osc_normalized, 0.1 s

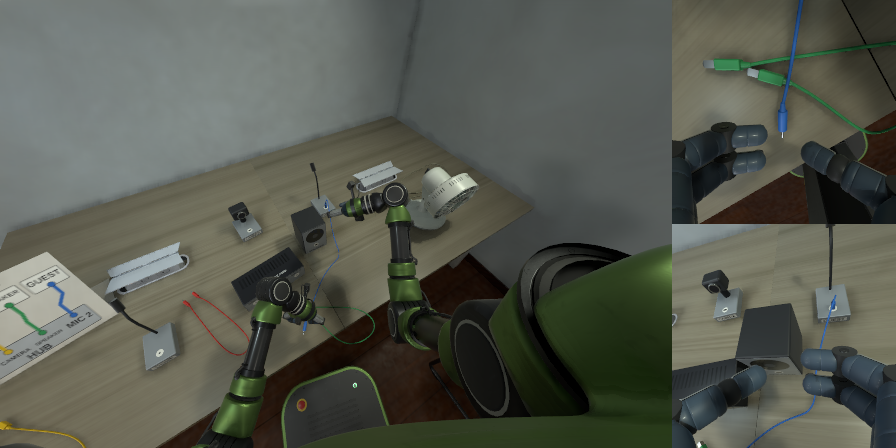R 637 -182 1023, 64 38 -67, 34 -92 -20, 27, tips 0 -22 129, 12 21 130, -12 22 131. L 353 17 819, 1 4 -100, -49 -87 -4, 26, tips 0 22 129, 12 -21 130, -12 -21 130. Base. Camera 106 -23 1630, 60 -18 -78, -28 -96 0

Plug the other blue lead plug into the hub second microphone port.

[0.000, 0.000, 0.000, 0.000, 0.000, 0.000, 0.57, 0.000, 0.000, 0.000, 0.000, 0.000, 0.000, 0.000, 0.000, 0.000, -0.004, 0.004, -0.061, -0.002, -0.007, 0.023, 0.59, 0.000, 0.000, 0.000, 0.000, 0.000, 0.000, 0.000, 0.000, 0.000, 0.000, 0.000, 0.000]
